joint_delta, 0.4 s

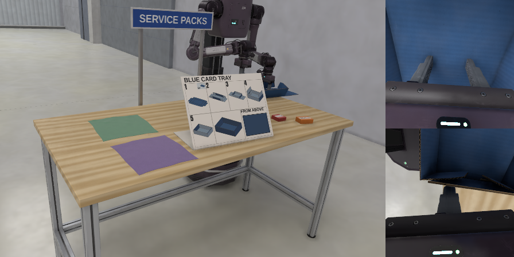R joints -1 22 -50 123 42 -110 -87, 309 -81 112, 0 0 -100, 99 15 0, 0. L joints -7 3 -21 100 -7 -93 -67, 384 92 15, 0 0 -100, -100 10 0, 60. Torso joints 846. Base. Camera 1780 -1538 533, -75 55 -37, 57 82 7

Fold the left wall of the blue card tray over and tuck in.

R500465541473470504326500 L498504497487502515504501 T498 B500500500
